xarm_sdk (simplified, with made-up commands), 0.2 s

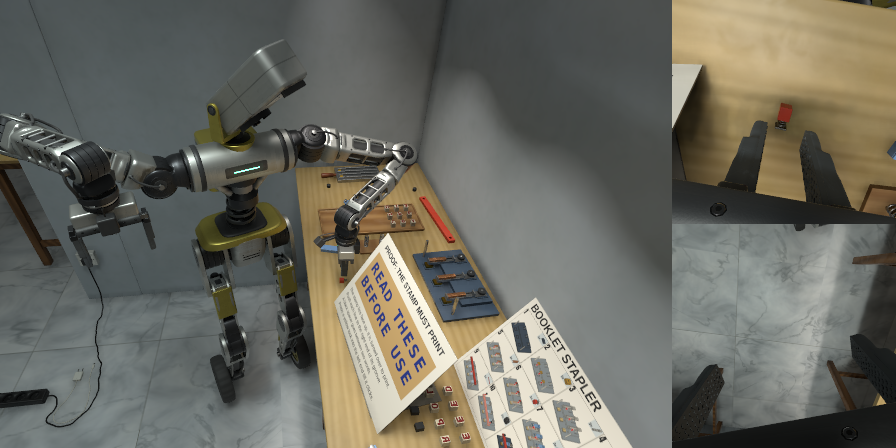R 317 -340 421, 0 0 -100, 0 100 0, 110. L 262 238 64, 0 0 -100, -90 43 0, 30. Base. Camera 1068 -269 1009, -67 39 -63, 48 88 4
right.set_servo_cartesian([316.8, -340.3, 420.9, 180.0, 0.0, -180.0])
right.set_gripper_position(850)
left.set_servo_cartesian([262.0, 237.8, 64.1, 179.8, 0.0, -115.7])
left.set_gripper_position(231)
base.move(0.0, 0.0, 0.0)

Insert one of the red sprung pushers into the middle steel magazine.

left.set_servo_cartesian([262.8, 238.4, 44.1, 180.2, -0.3, -116.7])
left.set_gripper_position(200)
